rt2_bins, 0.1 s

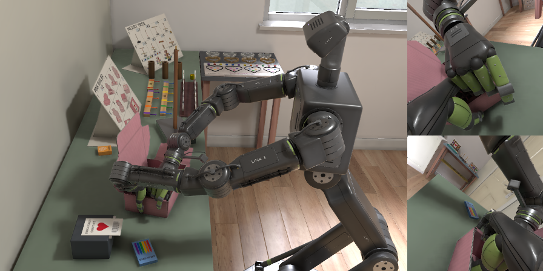R 507 156 829, 15 27 -95, 13 95 29, 39, tips 15 9 116, 15 84 116, 7 43 74, -10 40 66, -21 39 60. L 575 149 808, -3 0 -100, 15 99 0, 26, tips 15 -28 124, 21 -68 125, 5 -69 124, -13 -72 121, -28 -68 109. Base. Camera 263 1307 1755, 9 -87 -49, -99 -12 4

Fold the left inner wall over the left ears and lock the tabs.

0 129 128 133 128 128 128 152 128 128 128 128 128 128 128 128 128 128 128 128 128 128 128 128 127 128 128 128 129 157 128 128 128 128 128 128 128 128 128 128 129 128 128 127 128 128 128 128
